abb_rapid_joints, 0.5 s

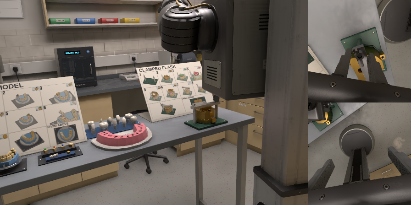R joints 132 20 -84 141 -67 39 -139, 296 -113 341, 0 0 -100, 0 -100 0, 110. L joints 110 -7 -121 103 -54 13 -87, 442 -11 114, 0 0 -100, -96 26 0, 32. Torso joints 786. Base. Camera -581 442 380, 96 -14 -24, -16 -98 -6
T_ROB_R: MoveAbsJ [132.1,19.8,-84.4,140.9,-67.1,38.9,-138.5], vmax, fine, tool0;
T_ROB_R: g_MoveTo 110.0;
T_ROB_L: MoveAbsJ [110.2,-6.7,-120.8,102.8,-54.0,12.7,-87.3], vmax, fine, tool0;
T_ROB_L: g_MoveTo 32.4;
Set_torso [786.5];
Set_base [0.0,0.0,0.0];

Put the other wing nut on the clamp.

T_ROB_R: MoveAbsJ [132.1,20.3,-84.5,141.1,-67.3,39.1,-138.9], vmax, fine, tool0;
T_ROB_L: MoveAbsJ [114.0,4.4,-120.9,110.0,-55.5,13.2,-81.0], vmax, fine, tool0;
T_ROB_L: g_MoveTo 29.4;
Set_base [0.1,0.0,0.0];
